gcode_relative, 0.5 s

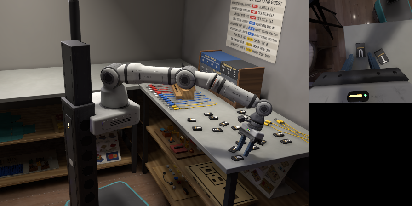R 378 -628 40, -34 10 -93, 26 97 1, 44. Base. Camera -741 -1426 796, 56 74 -38, 81 -59 3

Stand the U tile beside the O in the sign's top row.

G91 G1 X-6.0 Y1.9 Z-27.3 A-0.1 B0.0 C-0.7 S43.8
